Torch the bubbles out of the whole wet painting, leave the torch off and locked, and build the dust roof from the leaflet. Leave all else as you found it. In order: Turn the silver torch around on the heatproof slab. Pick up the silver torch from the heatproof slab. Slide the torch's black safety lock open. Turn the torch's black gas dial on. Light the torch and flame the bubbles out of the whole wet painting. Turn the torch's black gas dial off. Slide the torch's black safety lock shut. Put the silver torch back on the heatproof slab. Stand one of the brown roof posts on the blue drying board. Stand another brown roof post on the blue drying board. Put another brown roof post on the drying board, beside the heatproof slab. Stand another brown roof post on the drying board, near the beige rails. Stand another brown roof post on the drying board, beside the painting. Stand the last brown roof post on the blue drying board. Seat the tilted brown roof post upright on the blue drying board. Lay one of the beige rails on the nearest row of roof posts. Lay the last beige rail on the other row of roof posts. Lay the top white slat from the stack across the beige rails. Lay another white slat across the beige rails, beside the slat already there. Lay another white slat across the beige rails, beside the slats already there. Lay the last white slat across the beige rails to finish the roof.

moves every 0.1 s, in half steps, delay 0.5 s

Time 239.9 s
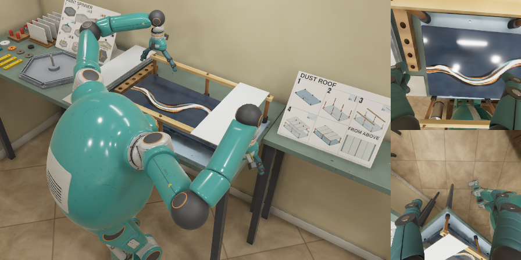C540 R548716450500600501404500472126t500425646i512574647m488574647e510683392 L472736644500600499585499447126t500592634i512409635m488409635e399691636

L419502572
L421510574
L423520576
L431534577
L439548574
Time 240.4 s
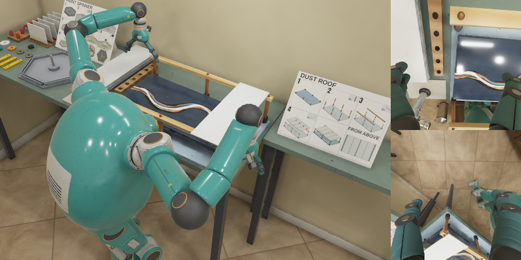C540 R548716450500600501404500472126t500425646i512574647m488574647e510683392 L448736666500600499585499447126t500592634i512409635m488409635e384689632

L449564571
L458572566e523524514
L466572560502502500500
L471564553
L478550538
